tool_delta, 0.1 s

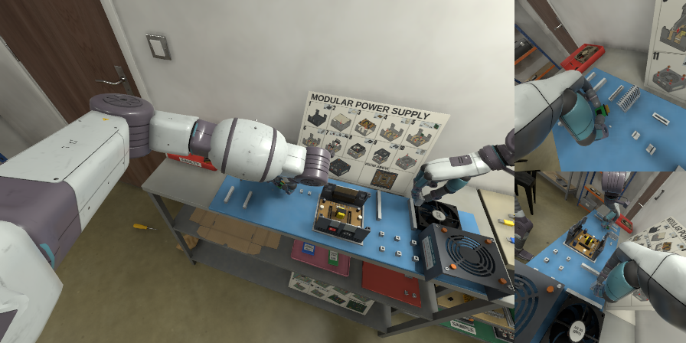R 502 551 393, -1 100 0, -95 -1 32, 0, tips 22 45 153, 24 75 155, 9 56 79. L 77 628 490, 4 100 7, 74 2 -67, 9, tips 24 -36 133, 27 -77 136, 9 -54 83. Base. Head 14 48. Camera 1518, 0 75 67, 100 0 0

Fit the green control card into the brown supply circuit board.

R500500499t501508498i501493498m500500500 L499500499498500520491t500497499i501504499m500500500 B500500500
